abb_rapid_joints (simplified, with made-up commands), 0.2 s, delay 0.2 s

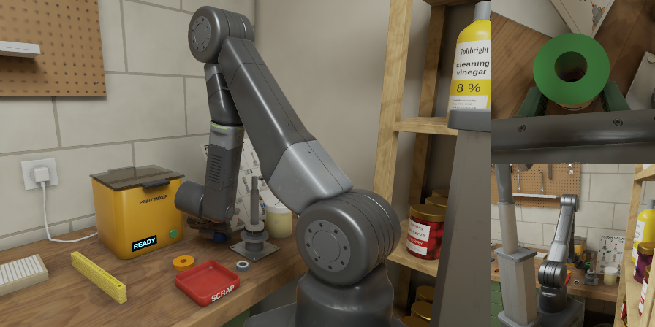R joints -19 50 119 -110 40 165, 531 43 23, 54 -45 -71, -64 -77 0, 54. Torso joints 516. Base. Camera -262 316 417, 89 -40 -21, -41 -91 0
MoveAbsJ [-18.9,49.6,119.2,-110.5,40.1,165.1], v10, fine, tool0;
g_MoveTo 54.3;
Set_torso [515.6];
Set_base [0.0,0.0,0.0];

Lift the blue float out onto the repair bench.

MoveAbsJ [-18.9,50.5,118.9,-111.1,40.4,166.0], v20, fine, tool0;
g_MoveTo 46.4;
Set_base [-0.1,0.0,0.0];
